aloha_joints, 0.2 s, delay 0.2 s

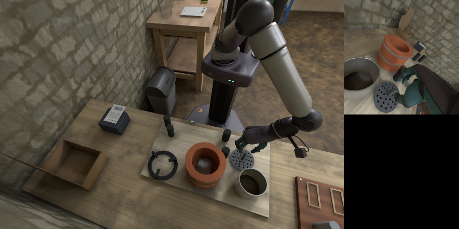R joints -31 49 30 87 120 -83 -30, 463 293 930, 11 -4 -99, 42 -90 8, 32, tips 16 23 124, 24 70 126, 6 70 125, -10 40 66, -21 39 60. Torso joints 698. Camera 832 246 1600, -44 -39 -81, -55 83 -10
[-0.544, 0.854, 0.521, 1.524, 2.094, -1.442, -0.523, 0.33, 0.016, 0.023, 0.124, 0.024, 0.070, 0.126, 0.006, 0.070, 0.125, -0.010, 0.040, 0.066, -0.021, 0.039, 0.060, 0.698]

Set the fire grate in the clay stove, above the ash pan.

[-0.552, 0.883, 0.511, 1.522, 2.077, -1.425, -0.500, 0.24, 0.015, 0.027, 0.124, 0.024, 0.064, 0.126, 0.006, 0.065, 0.125, -0.010, 0.040, 0.066, -0.021, 0.039, 0.060, 0.698]
